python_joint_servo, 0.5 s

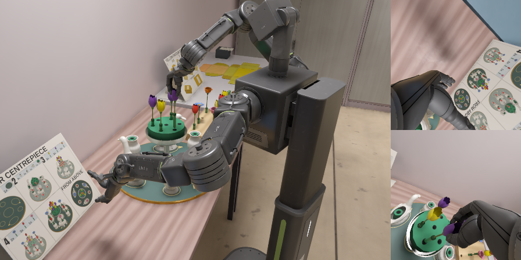R joints 134 -3 -106 102 95 -77 108, 418 112 349, -1 -1 -100, 99 -13 0, 19, tips 13 22 105, 20 53 106, 5 54 105, -9 36 49, -18 35 44. L joints 83 119 -109 122 60 -29 -152, 359 543 165, 96 17 -22, 21 3 98, 81, tips 13 12 103, 17 -91 104, 4 -92 105, -11 -92 102, -23 -90 84. Torso joints 754. Base. Camera -456 1015 864, 57 -67 -48, -75 -66 3
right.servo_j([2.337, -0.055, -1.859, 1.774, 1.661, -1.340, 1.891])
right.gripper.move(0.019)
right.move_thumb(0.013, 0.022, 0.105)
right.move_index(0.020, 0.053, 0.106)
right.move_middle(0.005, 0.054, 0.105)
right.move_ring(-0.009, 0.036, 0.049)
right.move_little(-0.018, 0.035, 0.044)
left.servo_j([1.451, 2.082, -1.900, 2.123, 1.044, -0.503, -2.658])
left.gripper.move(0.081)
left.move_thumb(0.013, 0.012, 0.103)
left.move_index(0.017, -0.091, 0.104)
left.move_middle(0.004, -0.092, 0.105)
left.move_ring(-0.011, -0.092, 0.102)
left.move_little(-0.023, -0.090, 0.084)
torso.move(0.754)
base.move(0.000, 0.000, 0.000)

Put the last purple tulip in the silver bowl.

right.servo_j([2.260, -0.047, -1.829, 1.787, 1.587, -1.389, 1.920])
right.gripper.move(0.004)
right.move_thumb(0.013, 0.029, 0.104)
right.move_index(0.019, 0.050, 0.105)
right.move_middle(0.005, 0.051, 0.104)
right.move_ring(-0.009, 0.036, 0.048)
left.servo_j([1.450, 2.083, -1.898, 2.124, 1.046, -0.504, -2.660])
left.move_middle(0.004, -0.091, 0.105)
left.move_ring(-0.010, -0.092, 0.101)
left.move_little(-0.023, -0.090, 0.085)
